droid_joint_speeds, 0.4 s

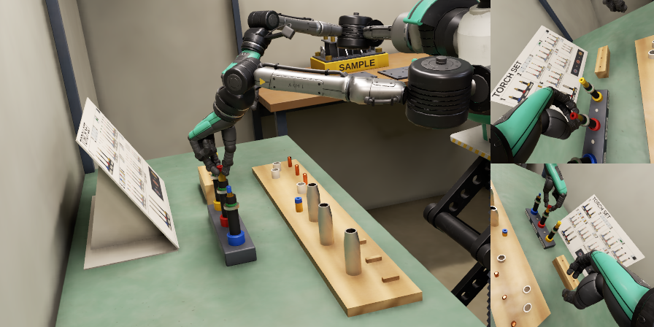R joints 87 72 -66 103 91 -67 -1, 530 -287 183, 0 0 -100, 85 52 0, 29, tips 15 25 124, 23 69 126, 6 69 125, -10 40 66, -21 39 59. L joints 94 19 -80 61 90 -61 -12, 649 6 138, 1 0 -100, -62 78 0, 3, tips 17 -38 124, 24 -61 125, 6 -52 123, -10 -43 56, -22 -42 51. Torso joints 250. Base. Camera 775 1106 519, -15 -93 -32, -97 20 -12

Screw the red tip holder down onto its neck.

[0.01, 0.01, 0.00, 0.03, -0.01, -0.01, 0.03, 0.70, 0.000, 0.000, 0.000, 0.000, 0.000, 0.000, 0.000, 0.000, 0.000, 0.000, 0.000, 0.000, 0.000, 0.000, 0.000, -0.04, -0.26, 0.24, -0.60, 0.37, -0.39, -1.18, 1.00, 0.003, 0.003, 0.004, 0.000, 0.004, -0.003, -0.003, 0.015, -0.011, 0.000, 0.000, 0.000, 0.000, 0.000, 0.000, 0.000, 0.001, 0.000, -0.002]
